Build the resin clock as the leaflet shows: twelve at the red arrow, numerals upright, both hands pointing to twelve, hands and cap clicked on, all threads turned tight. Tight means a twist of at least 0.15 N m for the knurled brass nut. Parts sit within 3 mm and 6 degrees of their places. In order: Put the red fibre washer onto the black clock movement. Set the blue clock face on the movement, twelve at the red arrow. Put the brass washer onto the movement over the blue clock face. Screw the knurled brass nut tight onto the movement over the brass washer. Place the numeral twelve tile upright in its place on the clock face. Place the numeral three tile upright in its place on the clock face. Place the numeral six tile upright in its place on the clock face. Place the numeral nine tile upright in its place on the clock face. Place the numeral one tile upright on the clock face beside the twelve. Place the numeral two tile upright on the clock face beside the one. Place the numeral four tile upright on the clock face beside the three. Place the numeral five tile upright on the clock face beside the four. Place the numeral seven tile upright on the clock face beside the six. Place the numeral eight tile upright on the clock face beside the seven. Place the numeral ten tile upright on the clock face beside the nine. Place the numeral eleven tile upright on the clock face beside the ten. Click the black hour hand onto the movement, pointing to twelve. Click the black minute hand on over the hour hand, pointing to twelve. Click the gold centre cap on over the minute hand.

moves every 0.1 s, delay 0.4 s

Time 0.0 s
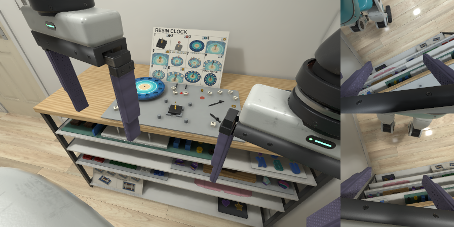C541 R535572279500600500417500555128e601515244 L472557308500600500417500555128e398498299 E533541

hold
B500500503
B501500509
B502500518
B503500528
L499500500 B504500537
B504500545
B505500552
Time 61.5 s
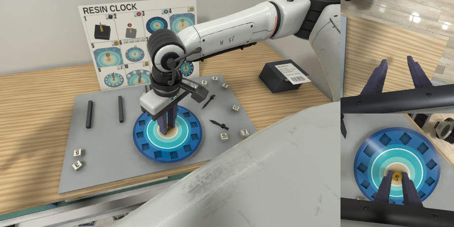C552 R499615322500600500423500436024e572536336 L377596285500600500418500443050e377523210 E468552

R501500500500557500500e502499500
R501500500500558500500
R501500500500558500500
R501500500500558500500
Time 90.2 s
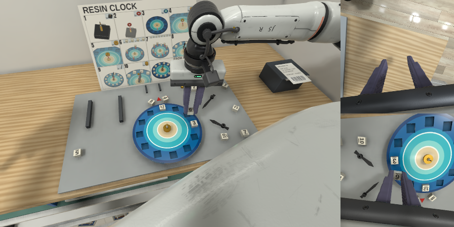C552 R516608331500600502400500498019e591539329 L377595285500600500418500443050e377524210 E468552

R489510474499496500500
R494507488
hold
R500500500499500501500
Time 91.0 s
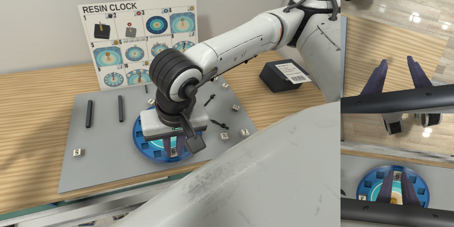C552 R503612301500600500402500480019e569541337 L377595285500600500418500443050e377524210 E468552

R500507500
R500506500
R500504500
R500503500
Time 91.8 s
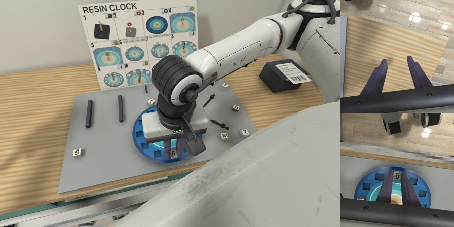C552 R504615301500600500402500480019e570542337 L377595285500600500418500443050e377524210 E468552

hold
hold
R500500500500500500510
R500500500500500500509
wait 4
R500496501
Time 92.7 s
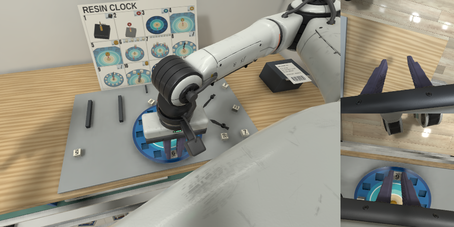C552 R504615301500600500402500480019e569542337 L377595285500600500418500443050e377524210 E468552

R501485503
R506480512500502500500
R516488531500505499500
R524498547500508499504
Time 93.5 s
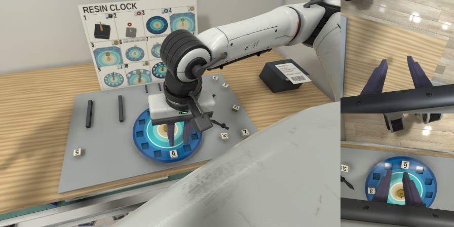C552 R508608310500600500401500486028e577539335 L377595285500600501418500443050e377524210 E468552

R527504553501509500500
R526505553501509499500e511498494
R526505552500509499500e506497496
R526505552501509500500
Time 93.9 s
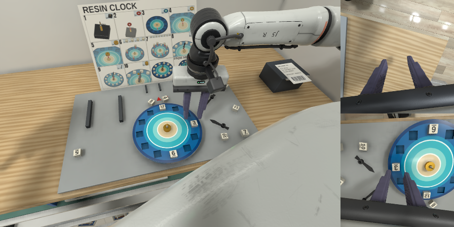C552 R521610334500600500400500499032e594540327 L377595285500600501418500443050e377524210 E468552

R527505552501509500500
R527505553501508500500
R526505553501508499500
R523505547501508499500
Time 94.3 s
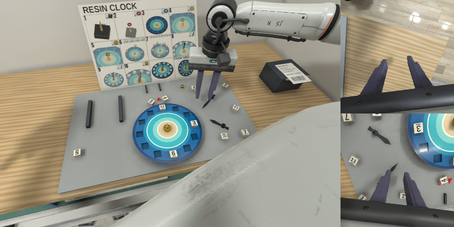C552 R533612357500600499401500513032e600540324 L377595285500600501418500443050e377524210 E468552

R517504536501506500500
R510502523501504500500
R503501511
R500500503
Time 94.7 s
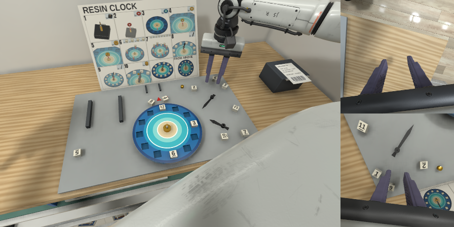C552 R545614380500600499403500526032e598541325 L377595285500600500418500443050e377524210 E468552

hold
hold
hold
R500509500
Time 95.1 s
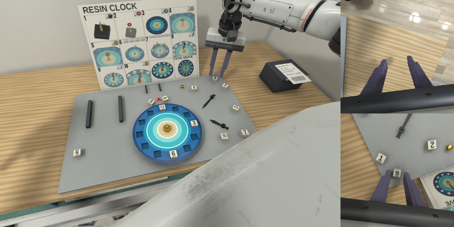C552 R550615388500600499405500531032e593542328 L377595285500600500418500443050e377524210 E468552

R500516500500500500481
R500513500
R500505500
hold
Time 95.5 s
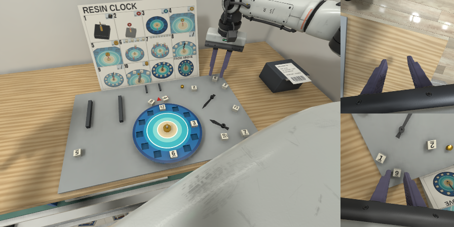C552 R549616388500600500405500531032e594542328 L377595285500600500418500443050e377524210 E468552

hold
hold
R500500500
hold
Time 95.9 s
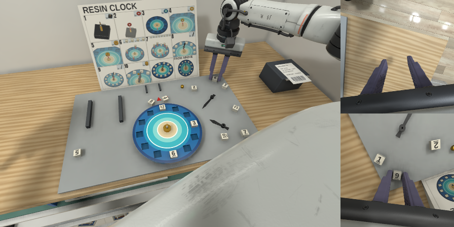C552 R550620388500600500405500530019e593543328 L377595285500600500418500443050e377524210 E468552

R500500500500500500490
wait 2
R493491493500507500500
R485482485500516500500
R474480474500527500500e504490499
R465483465500537500500
R460486460500543500500
R459490458499544500500
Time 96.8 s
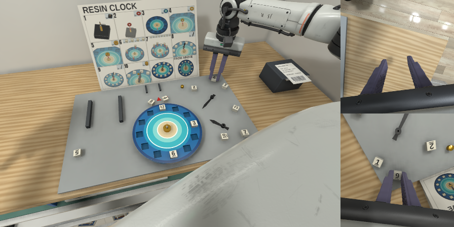C552 R547617386500600500407500538019e594543327 L377595285500600500418500443050e377524209 E468552

R459493458499544501500
R458494459499545501500
R458496459499545501500
R458497458499545500500
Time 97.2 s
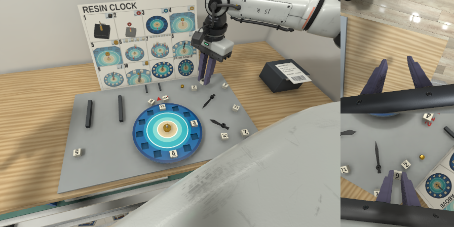C552 R532610371501600501443499582019e594539328 L377595285500600500418500443050e377524210 E468552

R458498458500545500500e470495511
R459499459500545501500
R459500459500545501500
R458502458499545501500
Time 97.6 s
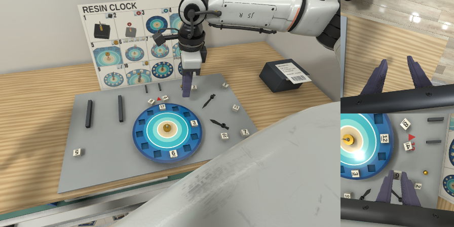C552 R513608352500600501507499600019e587539331 L377595285500600500418500443050e377524210 E468552

R458504459500545501500
R461505461500543500500
R470508470500533500500
R481510481500522501500
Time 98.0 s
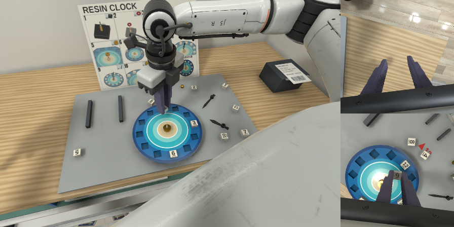C552 R494608334501600501568499573019e571538336 L377595285500600500418500443050e377524210 E468552

R491507491499511501500
hold
hold
hold
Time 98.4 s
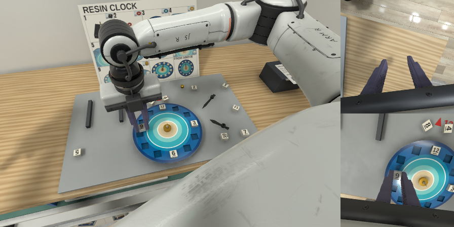C552 R479611319501600501597499526019e552540338 L377595285500600500418500443050e377524210 E468552

R500500500
hold
R500503500
R500506500
R500506500
R500505500
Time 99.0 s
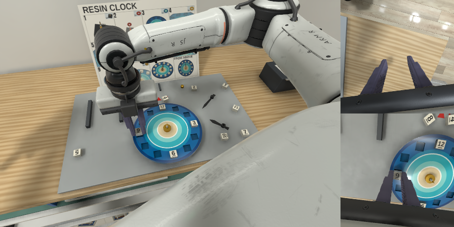C552 R478612318500600500598500520019e550541338 L377595285500600500418500443050e377524210 E468552

R500504500
R500503500
hold
hold
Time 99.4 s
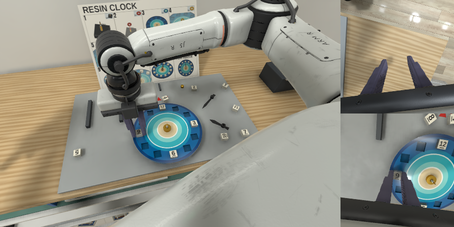C552 R478614318501600500598500520019e550542338 L377595285500600500418500443050e377524210 E468552

R500501501500500500510
R500501501500500500509
hold
R500501500
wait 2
R501493501e503493501
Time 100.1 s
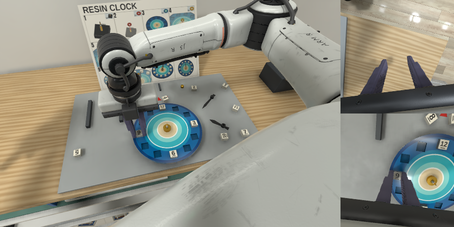C552 R478615318500600500598500520019e550543338 L377595285500600501418500443050e377524210 E468552

R503481502500498500500
R514480510500488500500
R532490524500474500500
R545499533500465500504
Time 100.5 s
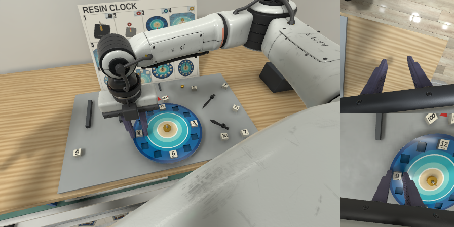C552 R478615318500600500598500520028e550543338 L377595285500600500418500443050e377524210 E468552

R548503536500461500500
R548504535500460500500e550500490
R547504535500461499500e546499486
R547504535500461499500e542500485
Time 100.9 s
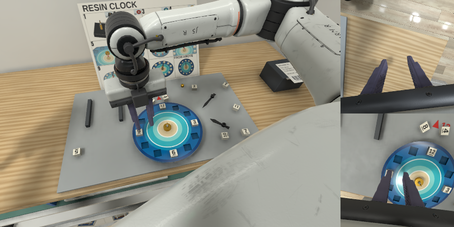C552 R485607323500600500592500539028e559538338 L377594285500600501418500443050e377523210 E468552

R548505535500461499500e538502483
R547504536501461500500e534500483
R547505536501461500500
R547505536500460499500
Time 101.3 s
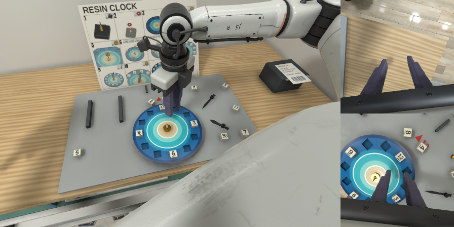C552 R506610339499600500554500584032e581540333 L377595285500600501418500443050e377524210 E468552

R548505535500460499500
R547504535501461500500
R547505535501461500500
R541505531501465499500
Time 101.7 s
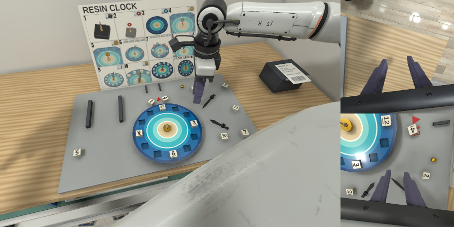C552 R530612356499600500490500600032e600540324 L377595285500600501418500443050e377524210 E468552

R530503523501474499500
R518502514501484499500
hold
R501500501
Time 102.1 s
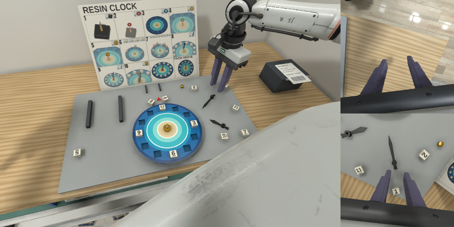C552 R549614370499600500442500581032e605541320 L377595285500600501418500443050e377524210 E468552

R499500500500500500500
hold
R500500500
R500504500
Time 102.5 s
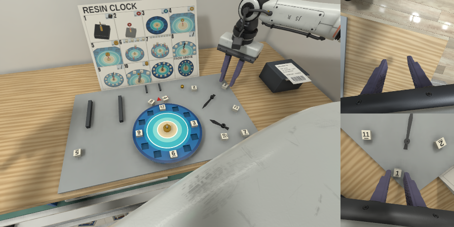C552 R558615377500600500423500563032e606541319 L377595285500600500418500443050e377524210 E468552

R500512500
R500514500500501500481
R500509500
hold
hold
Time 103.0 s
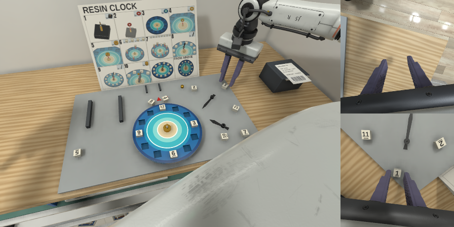C552 R558616377500600500423500563032e606541319 L377595285500600500418500443050e377524210 E468552

hold
hold
hold
hold
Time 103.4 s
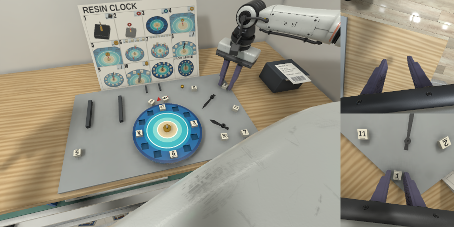C552 R558620377500600500423500564022e606542319 L377595285500600500418500443050e377524210 E468552

R494492496500506500490
R487484492500515500500
R476485484500530500500
R466490478499542500500e493496507
R462493475499547500500e489495510
R461494475500549500500
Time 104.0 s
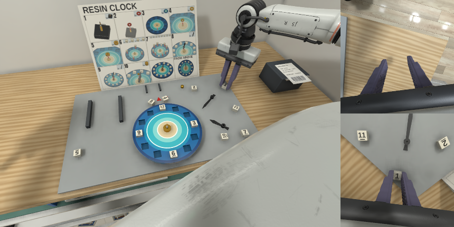C552 R557619376500600501426499567019e606542319 L377595285500600500418500443050e377524210 E468552

R462495474500549500500
R462495474500549501500
R461496475500549501500
R460496474499550501500
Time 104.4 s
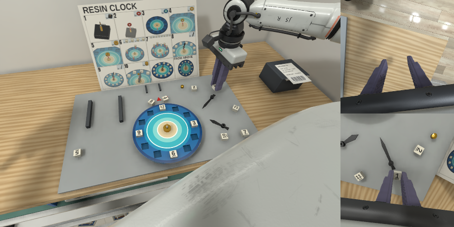C552 R544613367500600500474500597019e603540321 L377595285500600500418500443050e377524210 E468552

R460498474499551501500e473498515
R460499474500551500500e472497514
R467500478500543500500e475499511
R477503484500531500500e481500508
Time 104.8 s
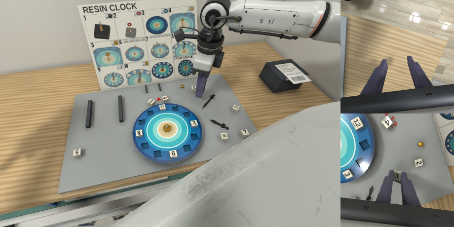C552 R526611356500600501546499589019e595540327 L377595285500600500418500443050e377524210 E468552

R487503492500518501500
hold
hold
R501504500
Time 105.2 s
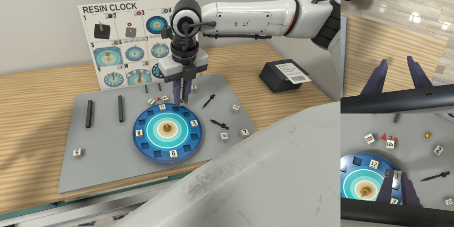C552 R510611345501600500594499535019e583540333 L377595285500600500418500443050e377524210 E468552

R501507499
R501507499500501500500
R500505500
R500504501
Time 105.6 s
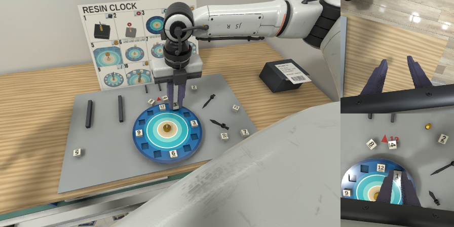C552 R506611343500600500598500520019e581540334 L377595285500600500418500443050e377524210 E468552

R500503500
hold
R500501500
hold
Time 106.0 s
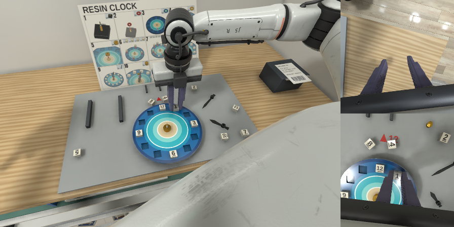C552 R506614343500600500598500519019e581541334 L377595285500600500418500443050e377524210 E468552

hold
R500501500500500500510
R500501500500500500509
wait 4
R500493500
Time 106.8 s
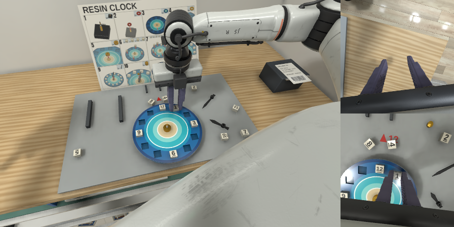C552 R506615343500600500598500519019e581541334 L377595285500600500418500443050e377524210 E468552

R500482500
R506482509500501500504
R516492526500504500500
R524502538500506500500
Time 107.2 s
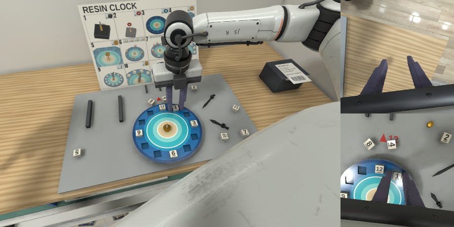C552 R506615343500600500598500519028e581541334 L377595285500600500418500443050e377524210 E468552

R526507540500507500500
R525510540500507500500
R525511540500507500500
R522510535501506500500
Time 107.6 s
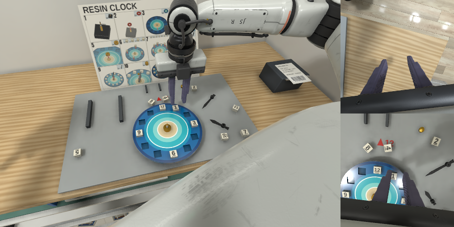C552 R510609348500600500599500517028e583539333 L377595285500600501418500443050e377524210 E468552

R516507526501504499500
R510504515501503499500
R504502506
hold
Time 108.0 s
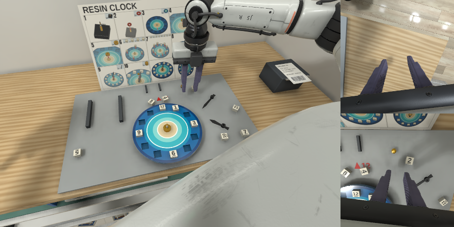C552 R522614368500600499600501505032e588542331 L377595285500600501418500443050e377524210 E468552

hold
hold
R499508500
R499515500500499500481
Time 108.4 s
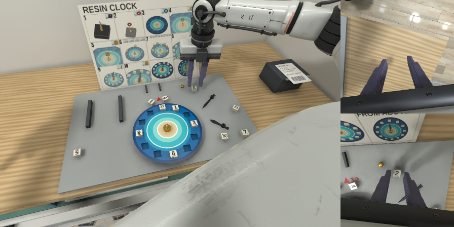C552 R526615374500600500600500501032e588542331 L377595285500600500418500443050e377524210 E468552

R500512499
R500505500e500499500
Re500498500
R499500500
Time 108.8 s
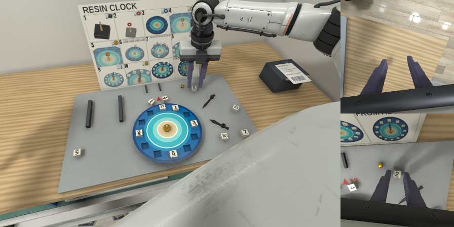C552 R526618374500600500600500502032e587542331 L377595285500600500418500443050e377524210 E468552

hold
hold
hold
R500500500500500500490
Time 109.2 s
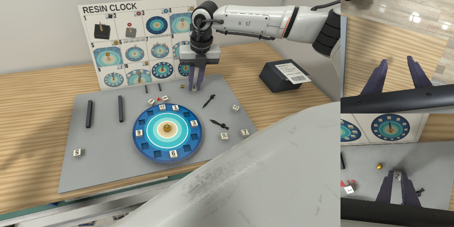C552 R526620374500600500600500502019e587543331 L377595285500600500418500443050e377524210 E468552

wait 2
R499492493
R496484484500498500500
R492480472500496500500
R490481462499495500500
R489485457499494500500
R488489455499494500500
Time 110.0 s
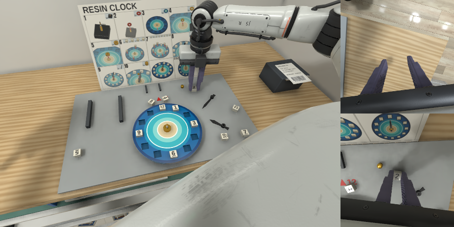C552 R526619372500600500600500502019e588543331 L377595285500600500418500443050e377524210 E468552

R487493454499494500500
R488497456499494500500e498496501 Le500500499
R491504467499495500500
R495509480499497500500
